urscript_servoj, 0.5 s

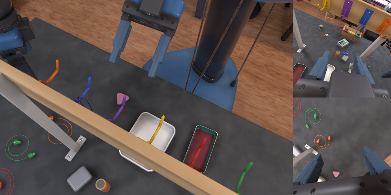R joints -12 30 76 1 -100 -146, 616 -96 181, 9 4 -99, -36 -93 -7, 94. L joints -35 -11 130 -52 -79 59, 477 150 308, 82 38 -44, 47 -87 13, 60. Torso joints 787. Camera 612 348 665, -27 -34 -90, -75 66 -2
servoj([-0.2110, 0.5150, 1.3292, 0.0204, -1.7428, -2.5566]) # right
rq_move(0) # right
servoj([-0.6085, -0.1986, 2.2646, -0.9120, -1.3785, 1.0317]) # left
rq_move(92) # left
set_torso([0.787])

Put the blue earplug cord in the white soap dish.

servoj([-0.2111, 0.5146, 1.3302, 0.0204, -1.7433, -2.5565]) # right
servoj([-0.5458, -0.1882, 2.2467, -0.8786, -1.1842, 0.8137]) # left
